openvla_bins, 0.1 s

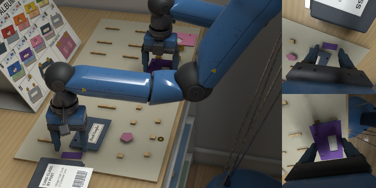R 62 -80 1477, 2 79 61, 97 13 -20, 83. L -186 137 1255, 2 79 61, -100 -3 8, 64. Base. Camera 918, -2 -79 -61

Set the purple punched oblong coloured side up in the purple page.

128 129 129 128 128 128 198 128 128 128 128 128 128 172 128 128 128
